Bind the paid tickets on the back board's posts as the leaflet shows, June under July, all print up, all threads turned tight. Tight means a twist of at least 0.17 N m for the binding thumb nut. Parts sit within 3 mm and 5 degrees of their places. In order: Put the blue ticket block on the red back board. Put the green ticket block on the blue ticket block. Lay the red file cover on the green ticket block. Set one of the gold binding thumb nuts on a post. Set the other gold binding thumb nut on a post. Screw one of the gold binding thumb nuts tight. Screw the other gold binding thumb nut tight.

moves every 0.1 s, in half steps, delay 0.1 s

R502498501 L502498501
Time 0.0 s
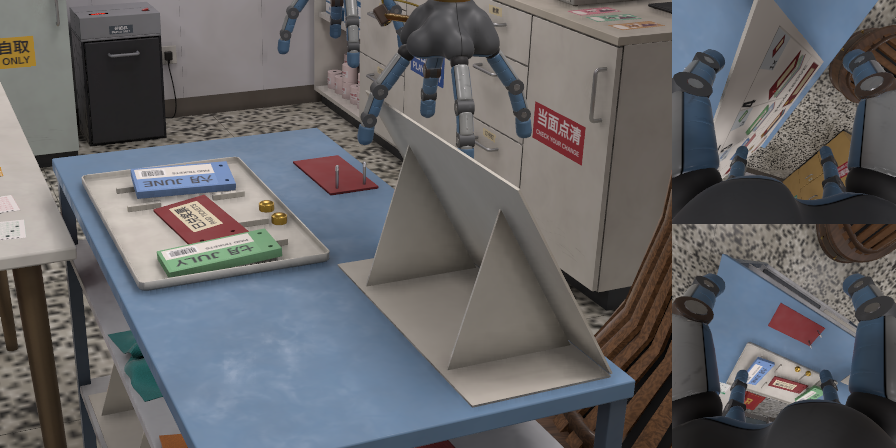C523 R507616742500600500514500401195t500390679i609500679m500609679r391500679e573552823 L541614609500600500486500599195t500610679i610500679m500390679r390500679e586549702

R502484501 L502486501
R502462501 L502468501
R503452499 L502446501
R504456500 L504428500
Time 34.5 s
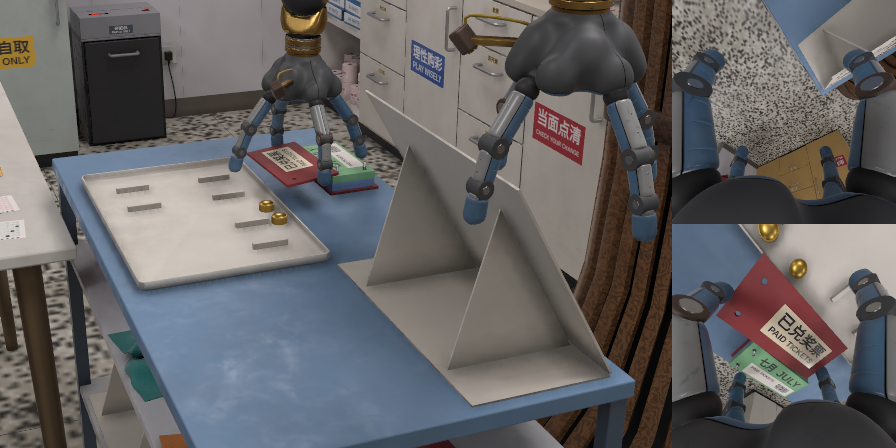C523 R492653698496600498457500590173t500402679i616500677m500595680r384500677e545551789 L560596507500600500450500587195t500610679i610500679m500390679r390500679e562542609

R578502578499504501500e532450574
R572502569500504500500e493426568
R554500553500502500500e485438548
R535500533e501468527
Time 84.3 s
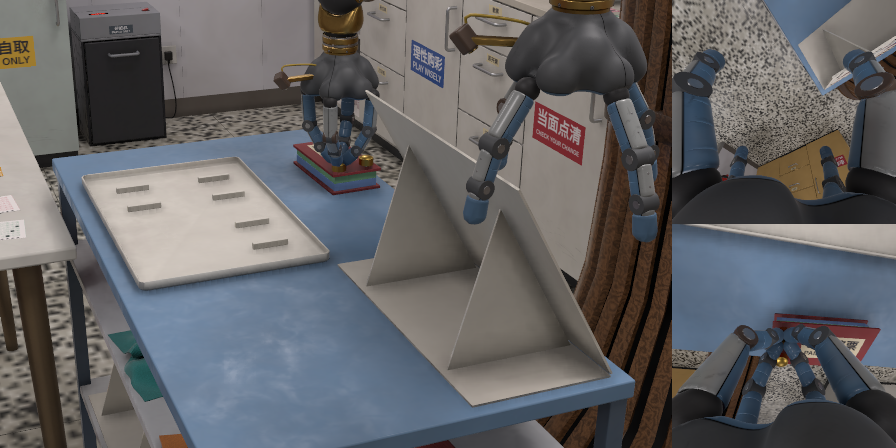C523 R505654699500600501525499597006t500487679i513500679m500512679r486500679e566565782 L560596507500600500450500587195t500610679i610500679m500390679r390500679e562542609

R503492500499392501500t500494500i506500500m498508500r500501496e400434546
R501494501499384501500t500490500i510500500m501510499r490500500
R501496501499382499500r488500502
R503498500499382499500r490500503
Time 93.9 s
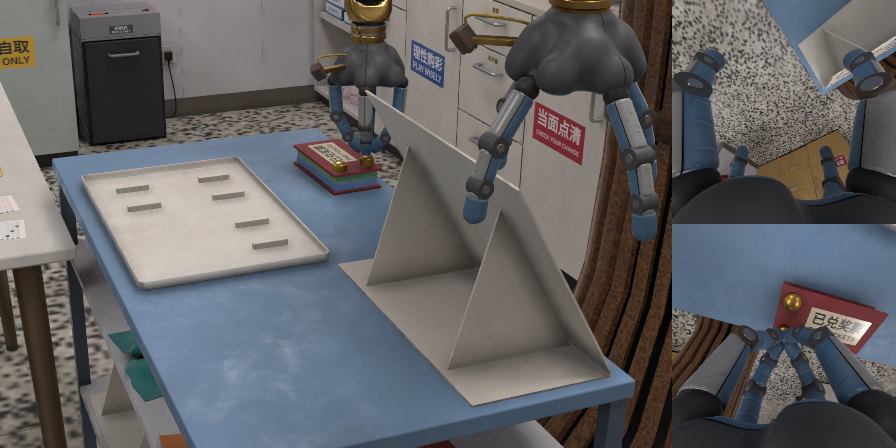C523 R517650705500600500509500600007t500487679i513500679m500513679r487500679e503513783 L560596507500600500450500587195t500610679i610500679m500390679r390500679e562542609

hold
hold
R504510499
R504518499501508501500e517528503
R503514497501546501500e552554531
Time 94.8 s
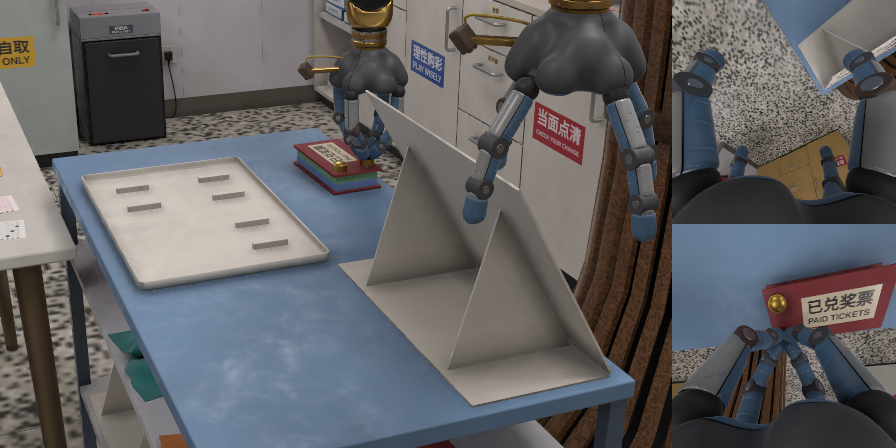C523 R517653704500600500567500574006t500487679i513499679m501512679r487500679e526531795 L560596507500600500450500587195t500610679i610500679m500390679r390500679e562542609

R504506499501612501500e614586515
R503506500501610501500e616582502
R503506500500610500500i500502500
R503506500501610501500e614576477
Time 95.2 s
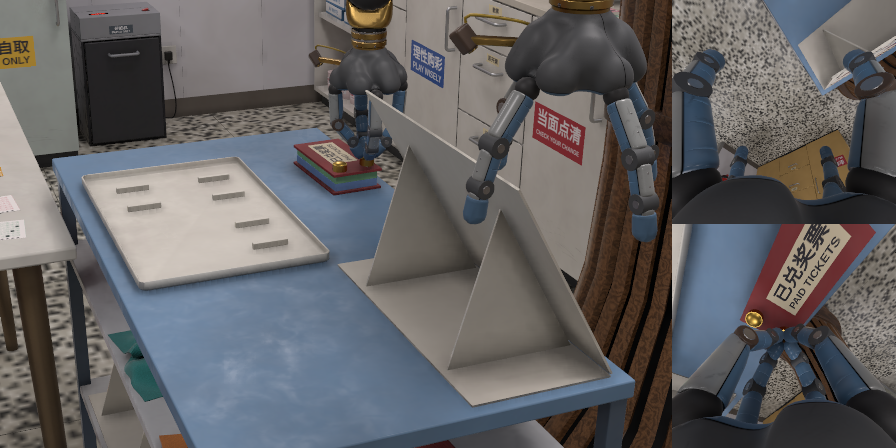C523 R517653704500600500600500499006t500487679i513499679m501513679r487500679e551548797 L560596507500600500450500587195t500610679i610500679m500390679r390500679e562542609

R503506500501610501500
R503506500501606501500r500499500e561544474
R503506500503600500500e516516488
R503506500501596499500i500501500e497504494
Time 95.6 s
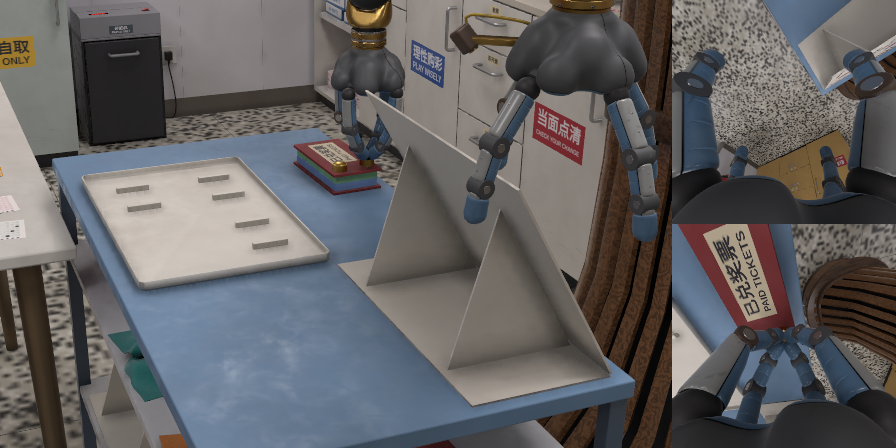C523 R517653704500600500568500427006t500487679i513500679m500512679r487500679e566557793 L561596507500600500450500587195t500610679i610500679m500390679r390500679e562542609

R503506500500596500500e497502497
R504506502500596500500e497502497
R504506502500596500500e496502496
R504506502500596500500r500499501e496502496
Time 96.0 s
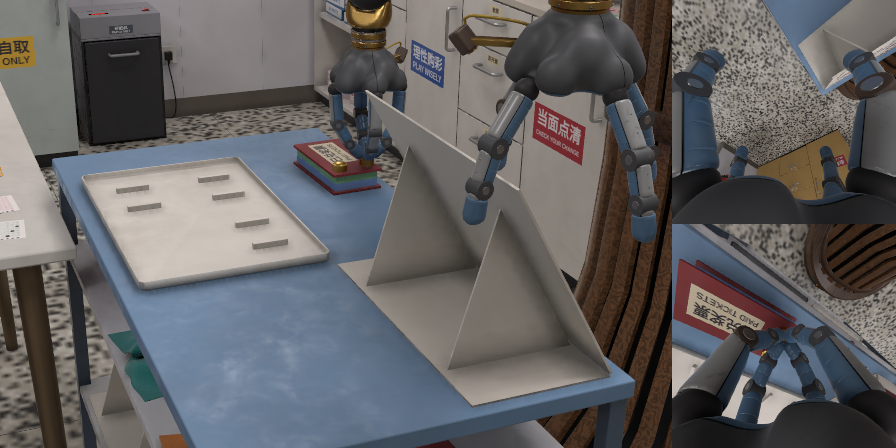C523 R517653704500600499502499400006t500487679i513500679m501512679r487500679e566557793 L560596507500600500450500587195t500610679i610500679m500390679r390500679e562542609

R504506502501596499500e496502496
R504506502501596499500e493502496
R506506500500594500500e494502497
R506506500500594500500e497502497
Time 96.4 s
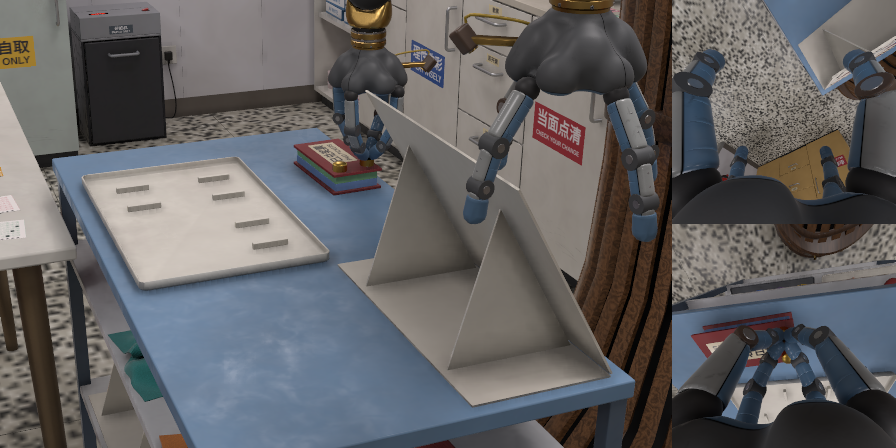C523 R517653704500600500435500424006t500487679i513500679m501513679r488500679e566557793 L560596507500600500450500587195t500610679i610500679m500390679r390500679e562542609

R506506500499596499500e496502496
R504506499499596499500e496500496
R504506499499596499500e496502496
R504506499500596500500e497502497
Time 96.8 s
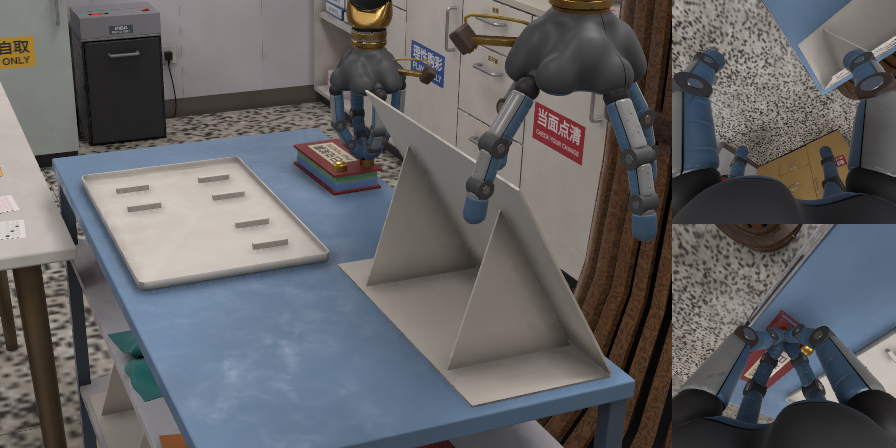C523 R517653704500600500401500486006t500487679i513500679m501513679r488500679e566557793 L560596507500600500450500587195t500610679i610500679m500390679r390500679e562542609

R504506499500596500500e497502497
R504506499499596499500e497502497
R504506499499596499500e497502497
R504506499500596500500e499502496
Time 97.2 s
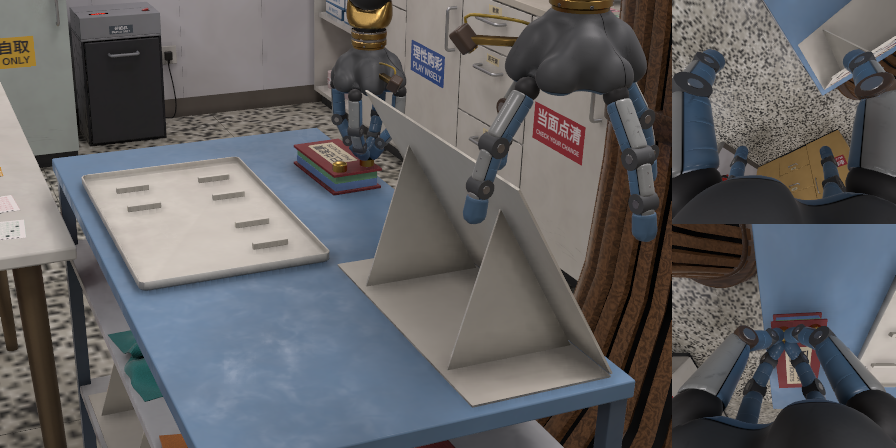C523 R517653704500600500417500556006t500487679i513500679m501513679r488500679e565557793 L560596507500600500450500587195t500610679i610500679m500390679r390500679e562542609

R504506499499596501500e499502496
R504506499499596501500e497502497
R504506499500596500500e496504496
R503506497500590500500r499498501e497504494
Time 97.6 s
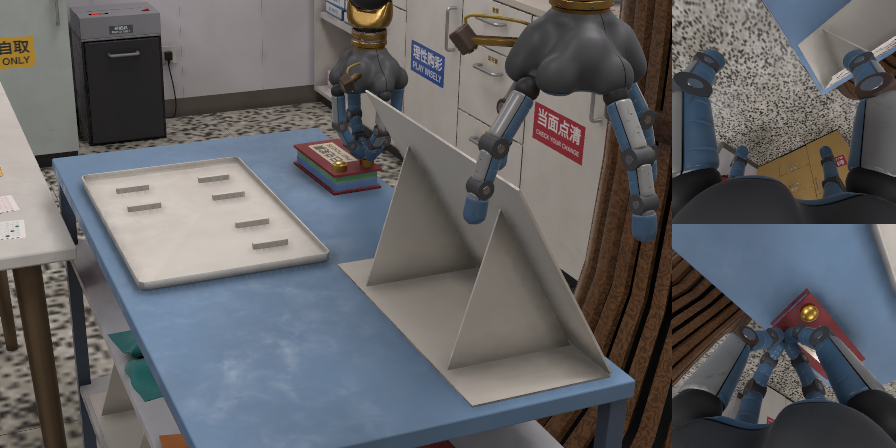C523 R517653704500600500475500597006t500487679i513500679m501513679r488500679e565557793 L560596507500600500450500587195t500610679i610500679m500390679r390500679e562542609

R503506497499556501500e499502496
hold
hold
R503506500500500500500i499500500
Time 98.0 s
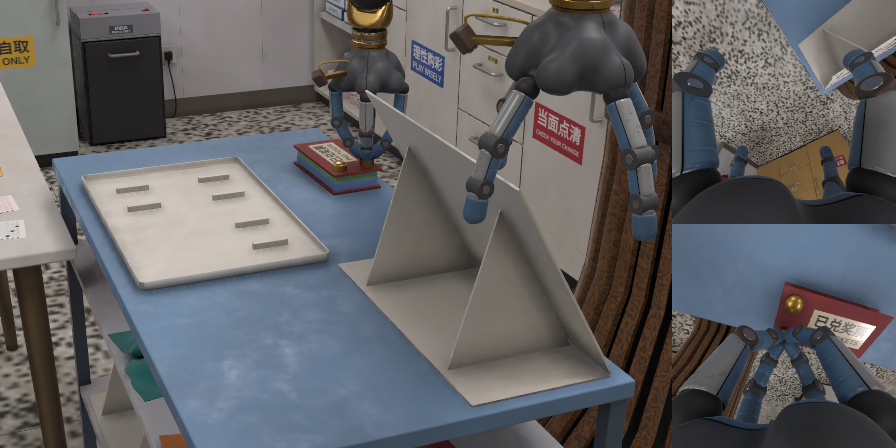C523 R517653704500600500509500600006t500487679i513500679m501513679r488501679e566557793 L560596507500600500450500587195t500610679i610500679m500390679r390500679e562542609

R503506500500492500500r498497501
R504500499500452500500
R504494499500408500500
R501494499499388501500r499500500e381426520
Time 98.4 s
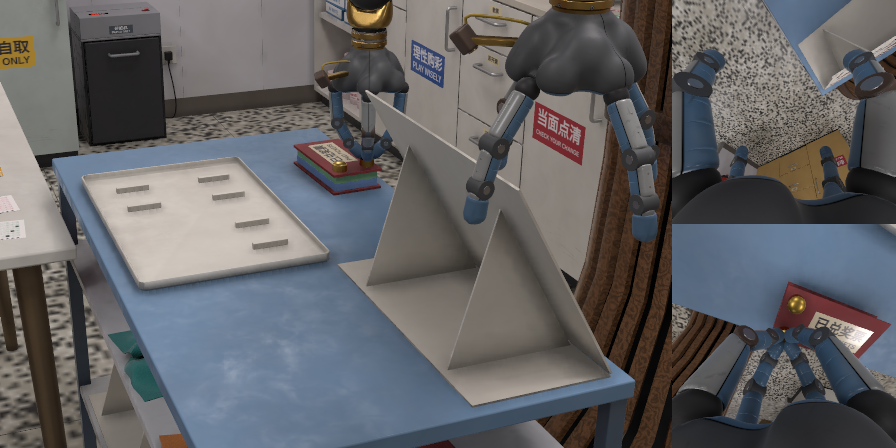C523 R517653704500600500484500599007t500487679i513501679m500513679r487499679e555551796 L560596507500600500450500587195t500610679i610500679m500390679r390500679e562542609

R500494500499386501500r501501500
R503496500500386500500r501501499
R503496500499386499500e377416479
R503498500499388499500e376412466
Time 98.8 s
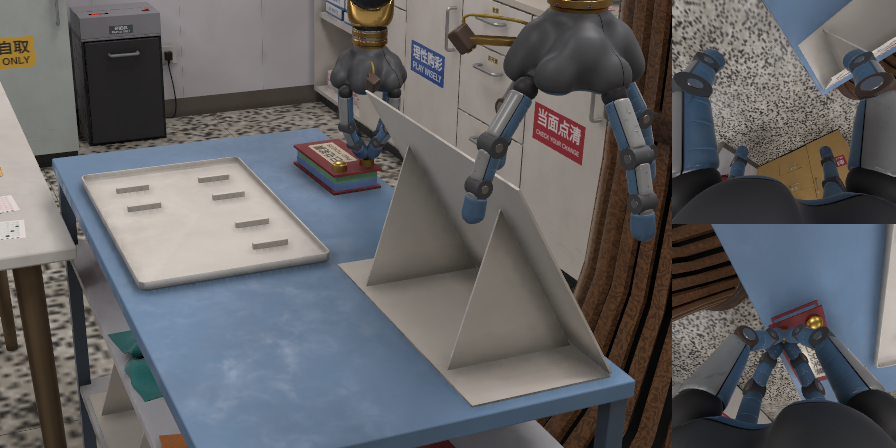C523 R517652704499600500414499551007t500487679i513500679m500513679r487500679e529533796 L560596507500600500450500587195t500610679i610500679m500390679r390500679e562542609

R503498500500390500500
R503498500500396500500e395422443
R503498500500402497500e409430440
R503498500500406497500e446458458
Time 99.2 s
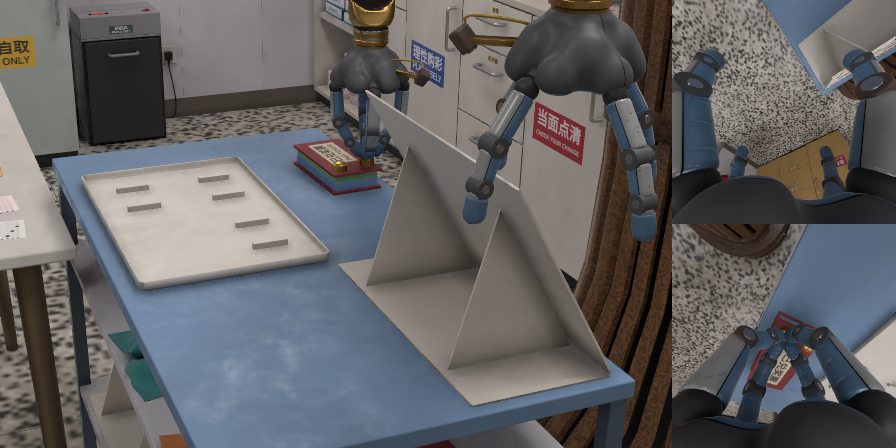C523 R517652704499600500404499471007t500487679i513500679m500513679r487500679e507517785 L560596507500600500450500587195t500610679i610500679m500390679r390500679e562542609

R503498500500406500500e479486481
R503498500500406500500e493496493
R503498500500406500500e496500496
R503498500500406500500e496498496
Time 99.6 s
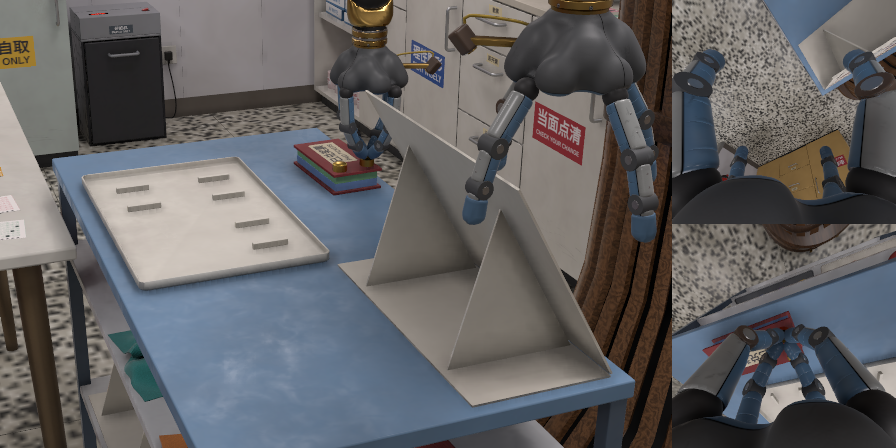C523 R517652704500600500447500415007t500487679i513500679m500513679r487500679e504515783 L560596507500600500450500587195t500610679i610500679m500390679r390500679e562542609

R501498499500406500500e497500494
R501498499500406500500e497502494
R504500499500406500500e497502494
R503498500501406501500e497502494
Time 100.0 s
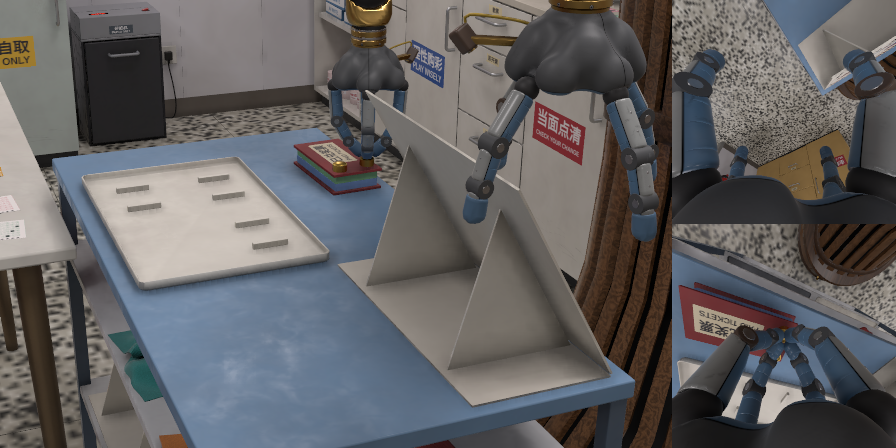C523 R517652704501600500517499401007t500487679i513500679m500513679r487500679e504514783 L560596507500600500450500587195t500610679i610500679m500390679r390500679e562542609

R503498500501406501500e497502494
R504498499500406500500e499504496
R503498500500406500500e499502496
R501498499500406500500e499502496
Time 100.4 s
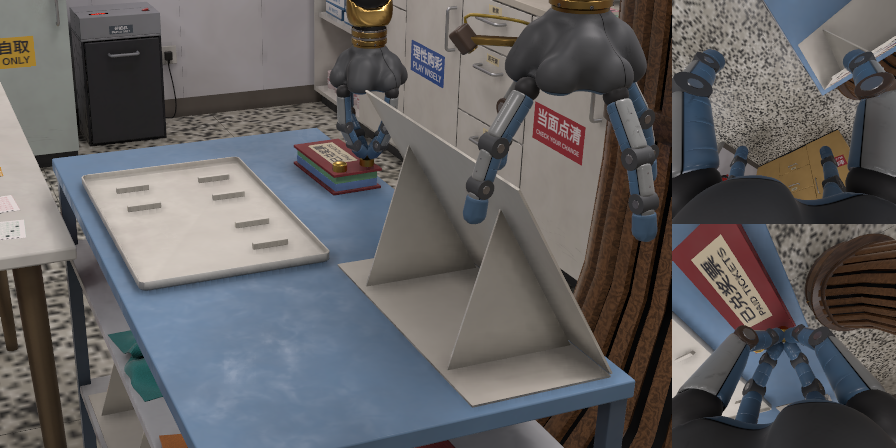C523 R517652704501600500578500438007t500487679i513500679m500513679r487500679e504514783 L560596507500600500450500587195t500610679i610500679m500390679r390500679e562542609

R501498499500406500500e499502496
R503502500500432500500e513514507
R503508500500512500500
R504512502501584501500e589578553
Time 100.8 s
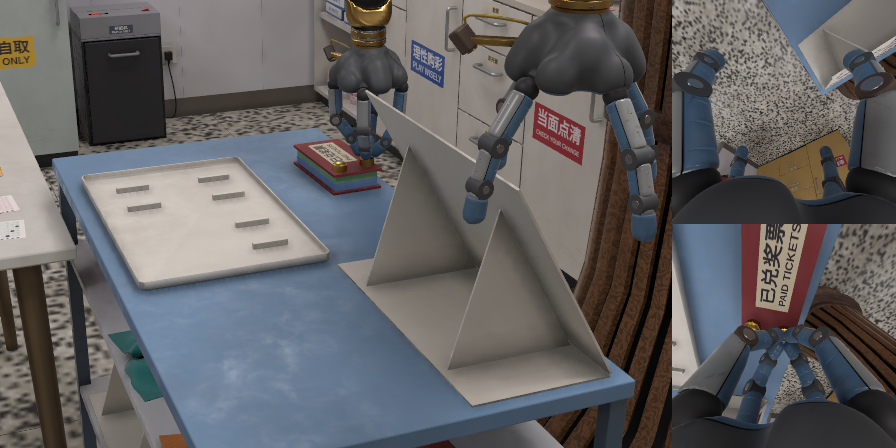C523 R517652704501600501599499486007t500487679i513500679m500513679r487500679e508518786 L560596507500600500450500587195t500610679i610500679m500390679r390500679e562542609

R504506502500610503500e612590556
R504506502500614503500
R503506500500616500500
R503508500500616500500e620588512
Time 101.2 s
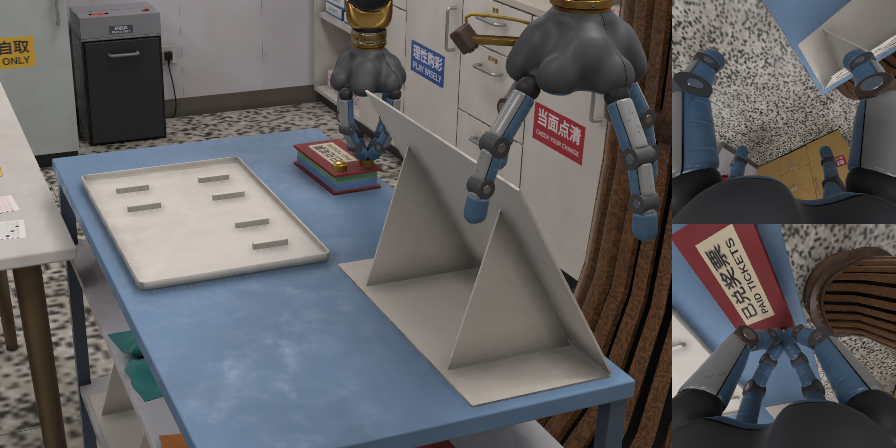C523 R517653704500600500558499418006t500487679i513500679m500513679r486500679e533536796 L561596507500600500450500587195t500610679i610500679m500390679r390500679e562542609

R503506500503616500500e622588500
R503506500503614500500r501499500
R503506500501606501500e608572477
R504506502501598501500
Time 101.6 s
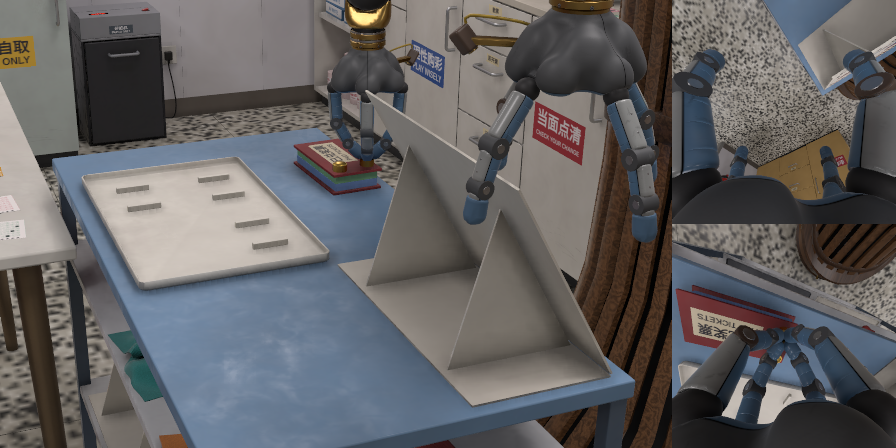C523 R517653704501600499476500403006t500487679i513500679m500513679r487500679e559553795 L560596507500600500450500587195t500610679i610500679m500390679r390500679e562542609

R504506502500596500500e549534478
R503506500501596499500r501499500e507510490
R503506500501596499500e494502494
R504506499500596500500e496502496
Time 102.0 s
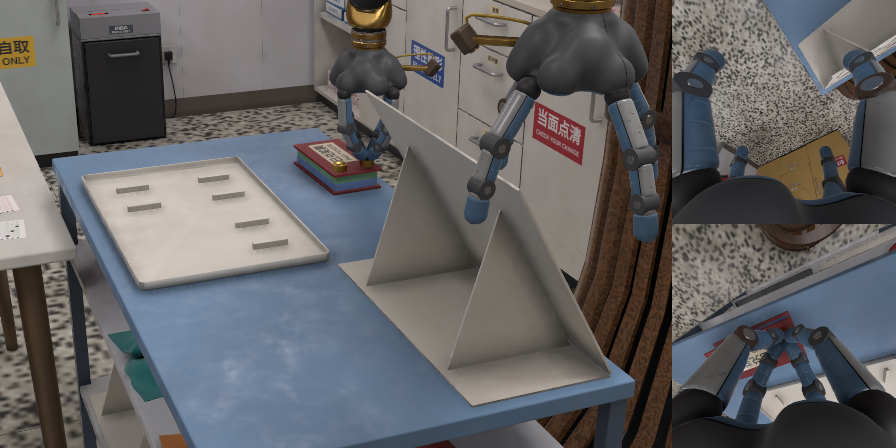C523 R517653704500600499417500444006t500487679i513500679m500513679r487500679e566557793 L560596507500600500450500587195t500610679i610500679m500390679r390500679e562542609

R506506500500594500500r501499500e497502497
R506506500500594500500i500501500e496502496
R506506500500596500500e496502496
R504506499500596500500r501498500e496502496
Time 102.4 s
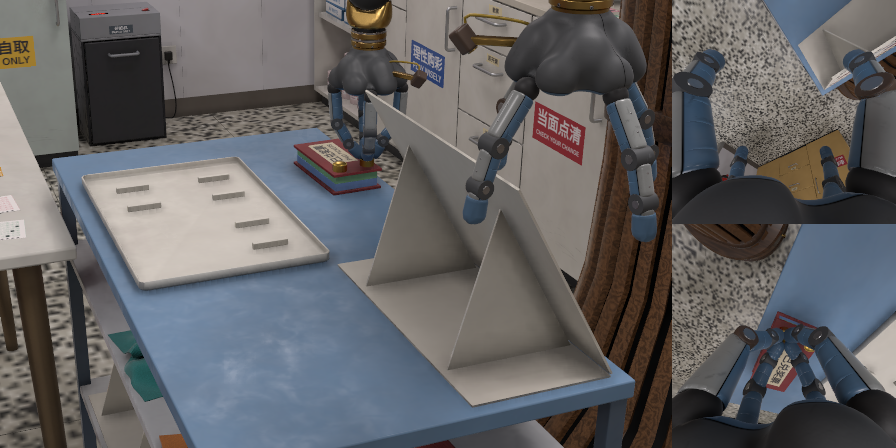C523 R517653704500600500401500512006t500487679i513500679m500513679r487501679e566557793 L560596507500600500450500587195t500610679i610500679m500390679r390500679e562542609

R504506499500596500500e496502496
R504506499500596500500e496502496
R504506499500596500500e497502497
R504506499500596500500e497502497
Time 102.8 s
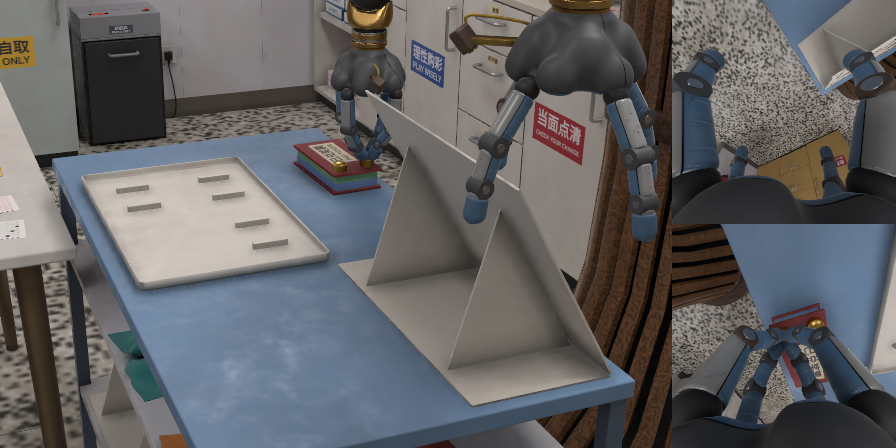C523 R517653704500600500434500575006t500487679i513500679m500513679r487500679e565557793 L560596507500600500450500587195t500610679i610500679m500390679r390500679e562542609

R504506499500594500500e497502497
R504506499499594501500e499502496
R504506499499578501500e499502496
R504506499500540500500
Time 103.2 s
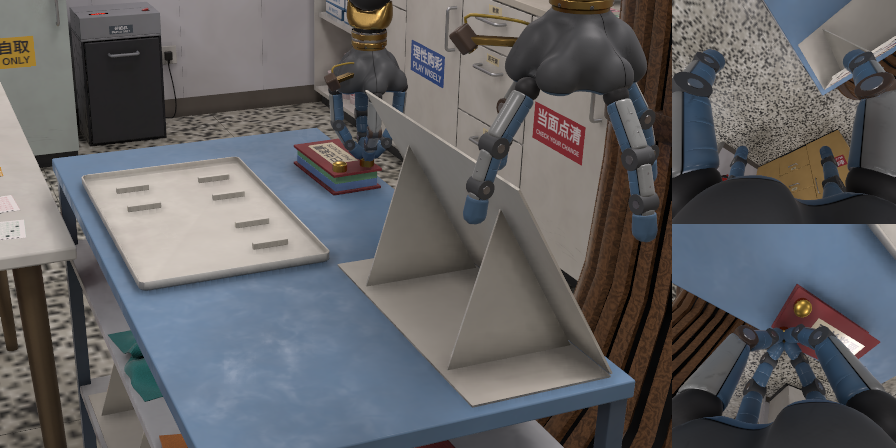C523 R517653704500600500498500600006t500487679i513500679m500513679r487500679e566557793 L560596507500600500450500587195t500610679i610500679m500390679r390500679e562542609

hold
Ri499501500r501497500
hold
R504504499500478500500
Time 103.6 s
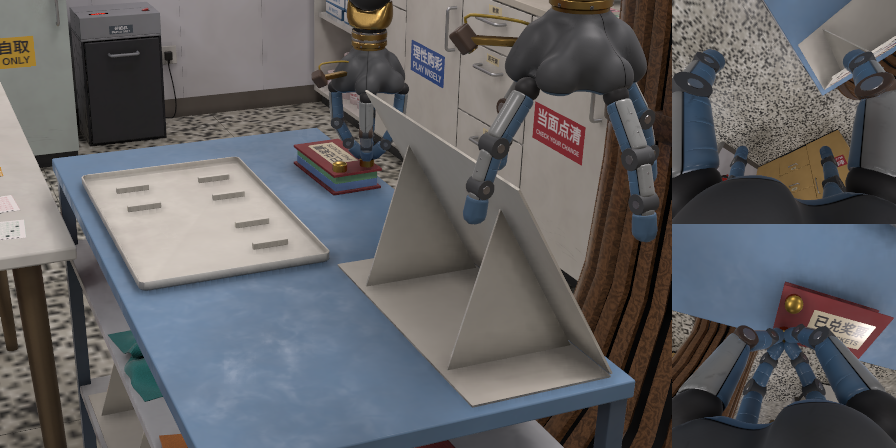C523 R517653704500600500508500600006t500487679i513500679m500513679r487500679e566557793 L560596507500600500450500587195t500610679i610500679m500390679r390500679e562542609

R504496499500434500500
R504494499500400500500e389432526
R501494499499386501500i499499500r500501500
R500496500499384499500i500499500
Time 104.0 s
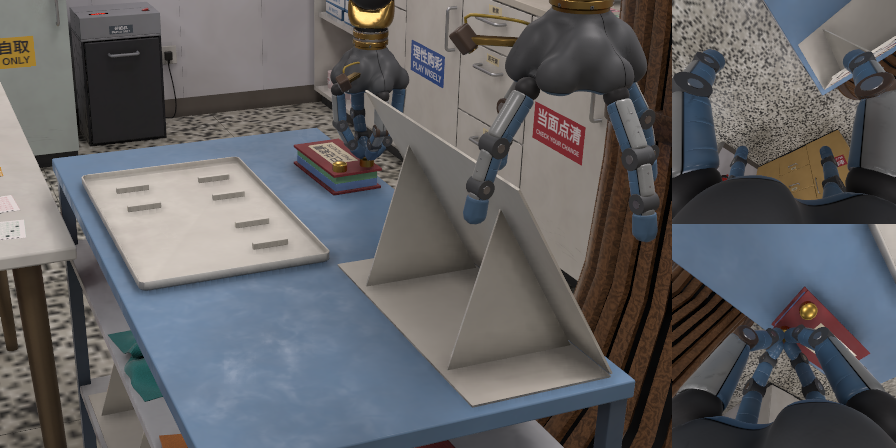C523 R517652704499600500446499584007t500487679i513501679m500513679r487499679e546545797 L560596507500600500450500587195t500610679i610500679m500390679r390500679e562542609

R503496500499386499500e376418489
R504498499499386499500
R503498500499386499500e379414461
R503498500500390500500
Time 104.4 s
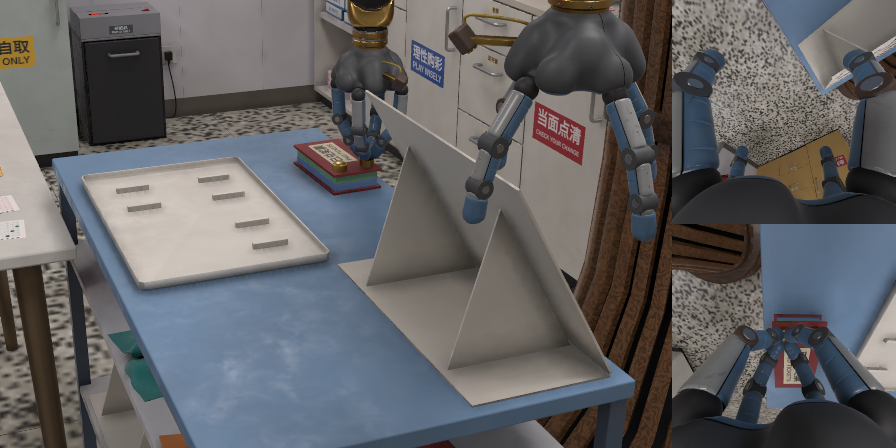C523 R517652704500600500401500512007t500487679i513500679m500513679r487500679e520527793 L560596507500600500450500587195t500610679i610500679m500390679r390500679e562542609

R503496500500398500500e398422440
R503496500500404497500e422440445
R500498500500406497500e461470468
R503498500500406500500e486490488
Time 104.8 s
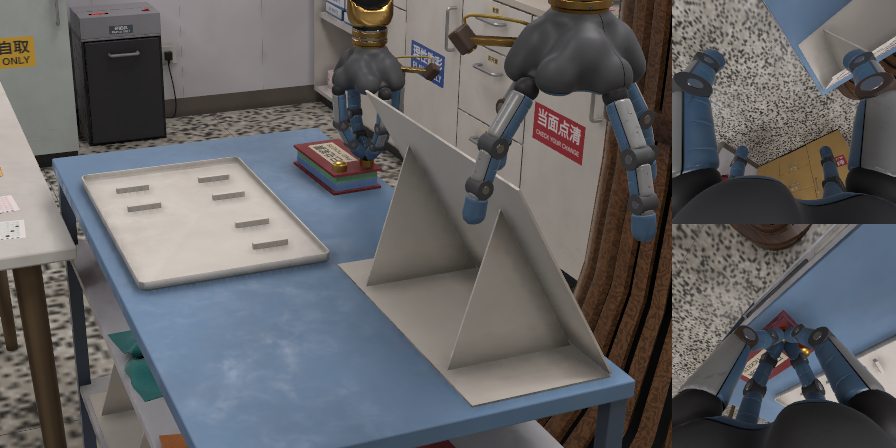C523 R517652704500600500420500440007t500487679i513500679m500513679r487500679e505515783 L560596506500600500450500587195t500610679i610500679m500390679r390500679e562542609

R504498502500406500500e494498494
R503498500500406500500e497502494
R501498499500406500500e497502494
R503500497500406500500e496500493
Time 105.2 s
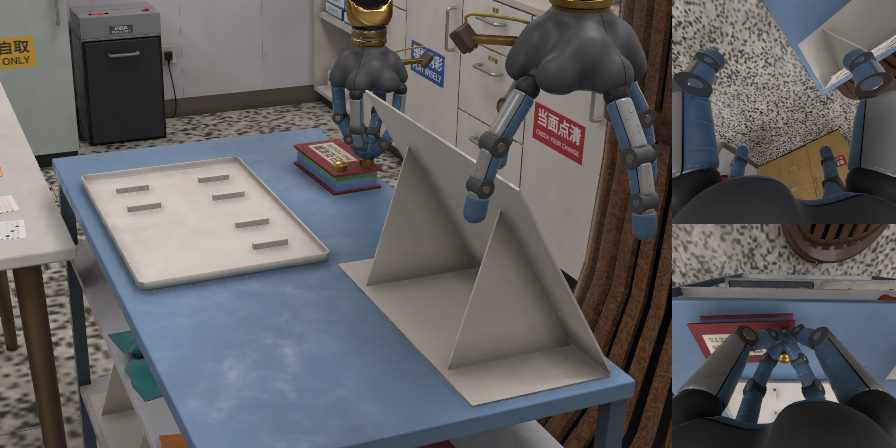C523 R517652704500600500480500402007t500487679i513500679m500513679r487500679e504515783 L560596507500600500450500587195t500610679i610500679m500390679r390500679e562542609

R503500497500406500500e496500493
R503498500500406500500e497502494
R503498500500406500500e497502497
R503498500500406500500e499502496
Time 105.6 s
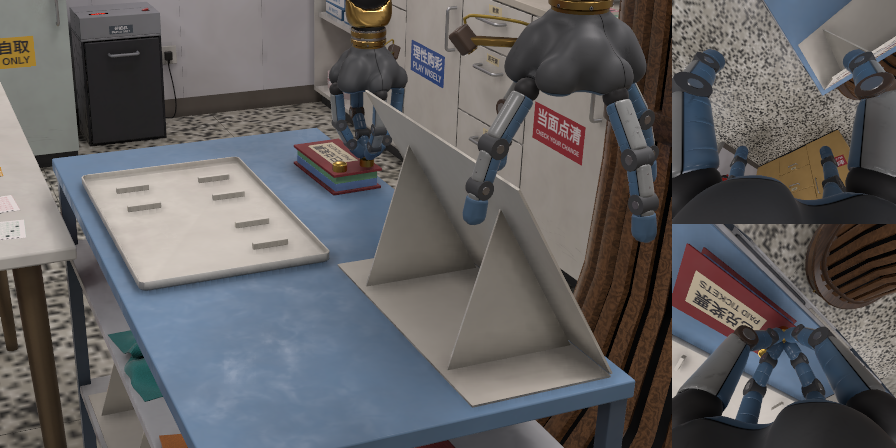C523 R517652704501600500550500413007t500487679i513500679m500513679r487500679e504515783 L560596507500600500450500587195t500610679i610500679m500390679r390500679e562542609

R503498500501406501500e499502496
R503498500500406503500e499502496
R504498499500406500500e497502497
R501498499500408500500e500504497
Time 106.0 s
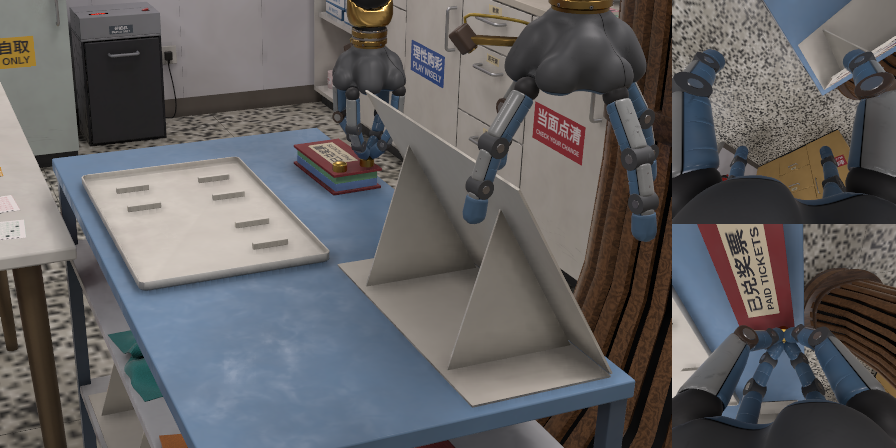C523 R517652704500600500595500468007t500487679i513500679m500513679r487500679e504515782 L560596507500600500450500587195t500610679i610500679m500390679r390500679e562542609

R501504499500462500500e526526519
R503510500500546500500
R504510502500600500500
R504508502501614501500e615590550
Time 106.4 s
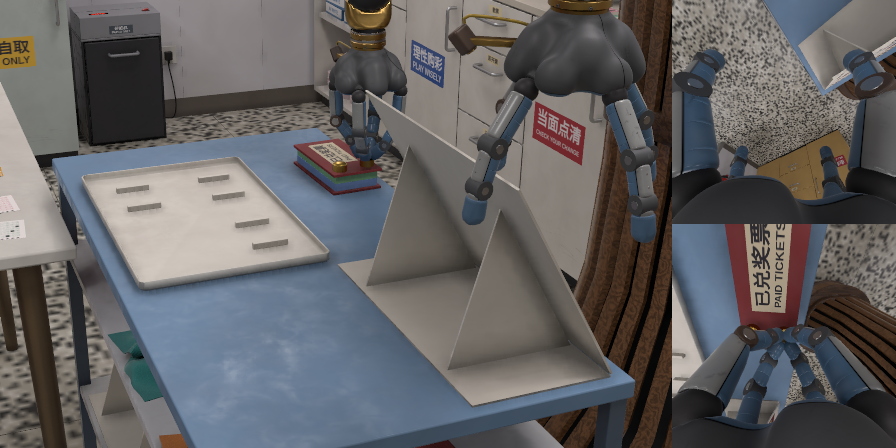C523 R517653704501600500588499452007t500487679i513499679m500513679r487500679e516525791 L560596507500600500450500587195t500610679i610500679m500390679r390500679e562542609

R504508502501616501500e622592538
R504508502501616501500e621588522
R504508502501614501500i500501500r500499500e619586508
R504508502501614501500e618582495
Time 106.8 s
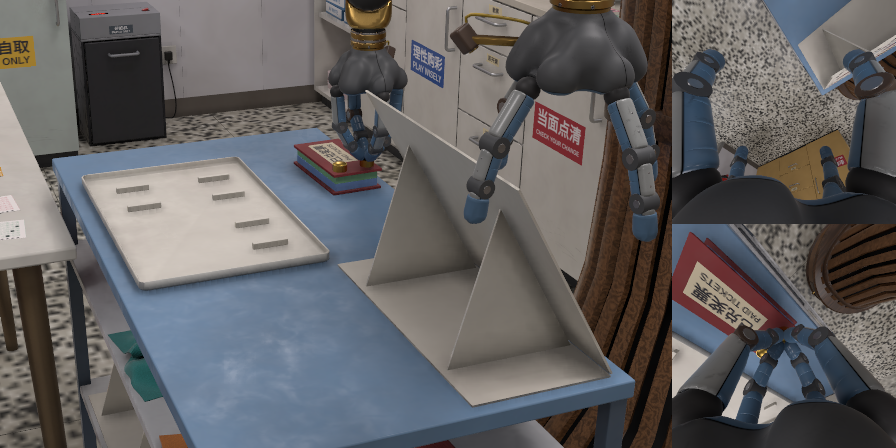C523 R517653704500600499520499402007t500487679i513500679m500513679r487501679e543543797 L560596507500600500450500587195t500610679i610500679m500390679r390500679e562542609

R504508502501610499500e612576481
R503508500501604499500e601568472
R506506500503598500500r500498500e571550473
R506506500501596501500e531524484
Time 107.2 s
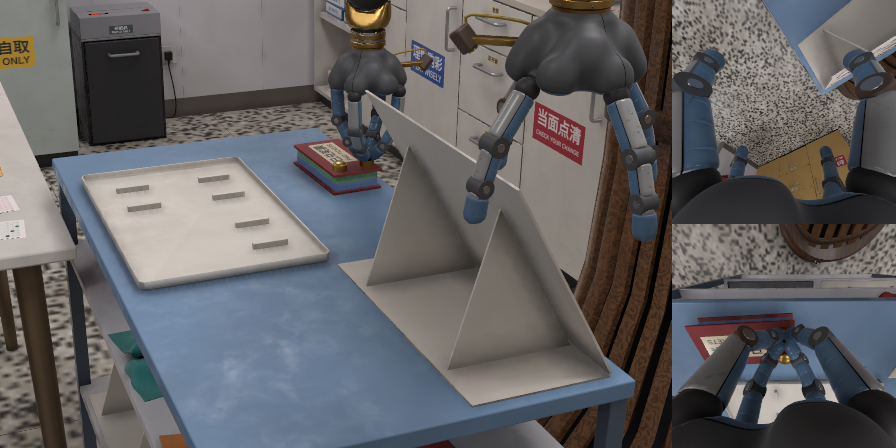C523 R517653704500600499444500417007t500487679i513500679m500514679r487501679e565556793 L560596507500600500450500587195t500610679i610500679m500390679r390500679e562542609

R503506500500596500500e504506493
R503506500500596500500e496502496
R504506502500596500500r500498500e496502496
R506506500500594500500i500501500e497502497
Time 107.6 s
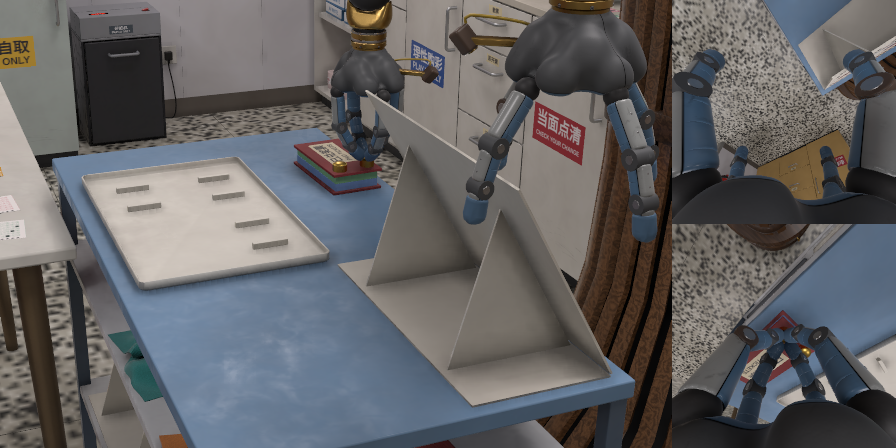C523 R517653704500600500403500475007t500487679i513500679m500514679r487500679e566557793 L560596507500600500450500587195t500610679i610500679m500390679r390500679e562542609

R506506500500594500500e496502496
R506506500500596500500e496502496
R504506499500596500500r501497500e496502496
R504506499500596500500e496502496
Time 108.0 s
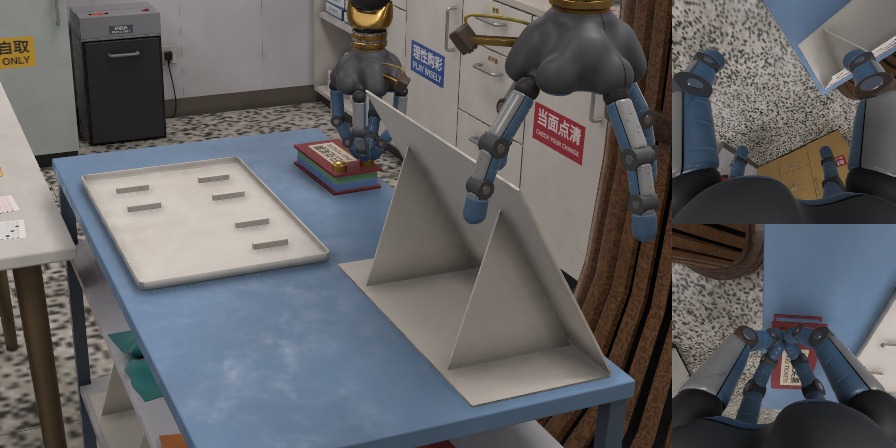C523 R517653704500600500411500545007t500487679i513500679m500514679r487501679e566557793 L560596507500600500450500587195t500610679i610500679m500390679r390500679e562542609

R504506499500596500500e497502497
R504506499500596500500e497502497
R504506499500596500500e497502497
R504506499500596500500e497502497
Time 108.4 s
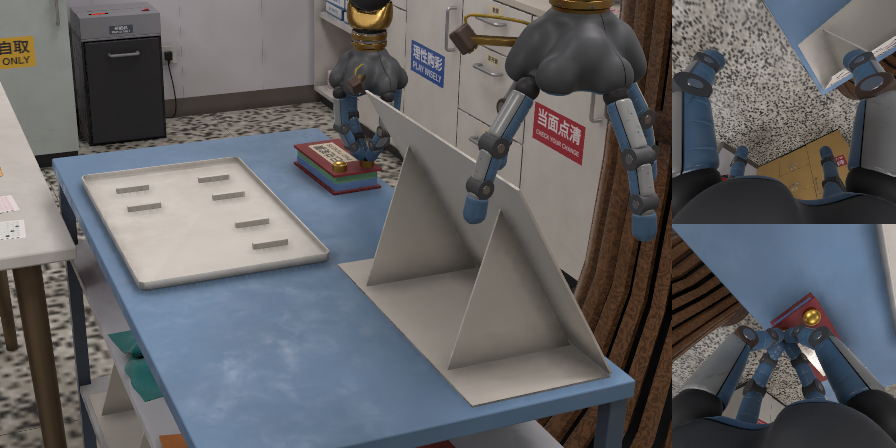C523 R517653704500600500463500593007t500487679i513500679m500514679r487501679e566557793 L560596507500600500450500587195t500610679i610500679m500390679r390500679e562542609

R504506499500592500500e497502497
R504506499500562500500e497502497
R504506499500526500500r501496500
hold
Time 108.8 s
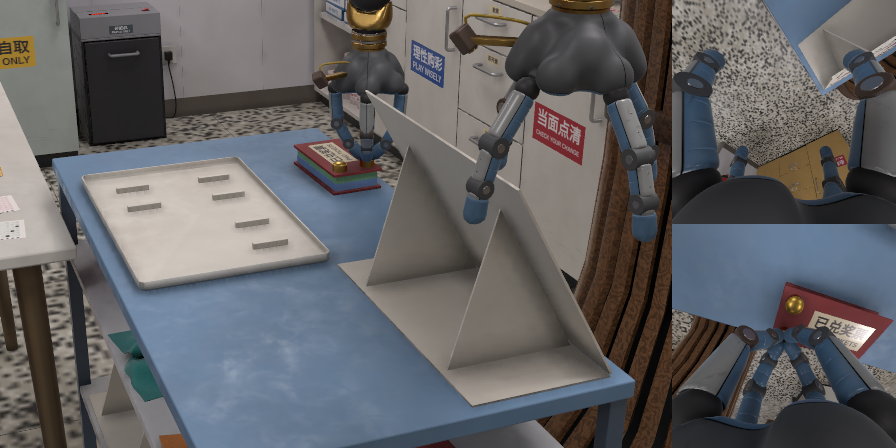C523 R517653704500600500509500600007t500487679i513500679m500514679r487500679e566557793 L560596507500600500450500587195t500610679i610500679m500390679r390500679e562542609

Rr501496501
R504506499499496501500
R503500500499460501500
R503494500500416500500
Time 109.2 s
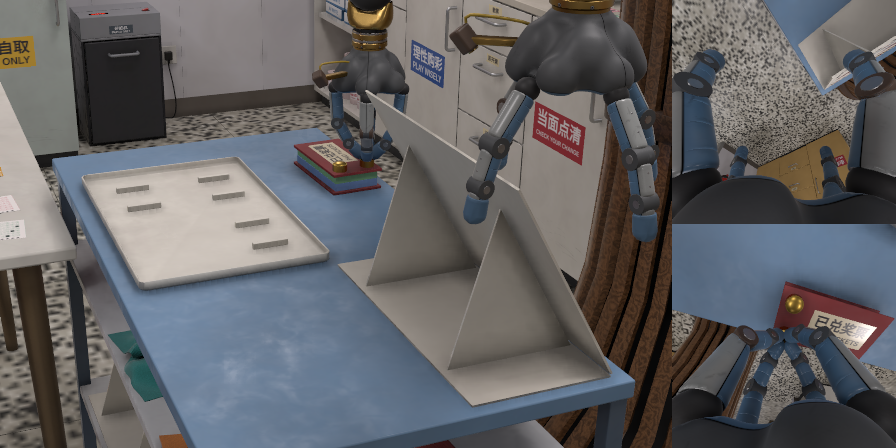C523 R517653704500600500497500600007t500487679i513501679m500514679r488499679e563555794 L560596507500600500450500587195t500610679i610500679m500390679r390500679e562542609

R501494499500392500500r499499500e381430520
R501496499500386500500r499501499
R503496500500386500500e374418496
R503496500499386499500r500501500
